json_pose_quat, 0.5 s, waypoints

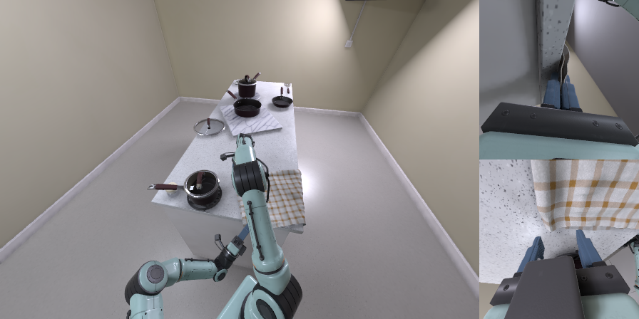R 393 -469 963, 7 16 -98, -90 43 0, 60. L 187 -325 894, -2 -91 42, -23 41 88, 7. Camera 10 -61 1623, 48 -54 -69, -75 -67 0
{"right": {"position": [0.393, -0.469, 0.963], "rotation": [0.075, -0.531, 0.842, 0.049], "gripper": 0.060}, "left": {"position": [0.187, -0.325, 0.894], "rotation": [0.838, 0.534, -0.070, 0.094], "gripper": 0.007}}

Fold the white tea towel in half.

{"right": {"position": [0.399, -0.481, 0.940], "rotation": [0.076, -0.528, 0.844, 0.048], "gripper": 0.068}, "left": {"rotation": [0.838, 0.533, -0.071, 0.095], "gripper": 0.006}}
